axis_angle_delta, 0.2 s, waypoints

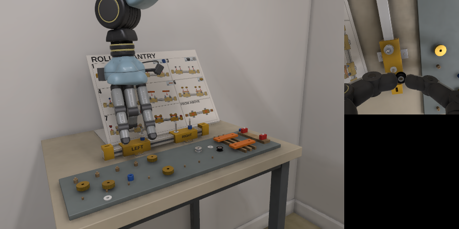R 843 -332 86, -1 1 -100, -49 87 1, 10, tips 0 -18 158, 30 111 168, 0 15 160, -30 113 166. Camera 618 261 272, 18 -95 -26, -98 -17 -5

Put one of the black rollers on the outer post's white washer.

position: 1.7 -0.6 0.0; rotation: -0.22 -0.27 -0.94 1.1; gripper: 0.0; thumb: 0.0 0.2 -0.1; index: 0.0 0.6 -0.5; middle: 0.0 -0.3 -0.2; ring: 0.0 0.0 0.0
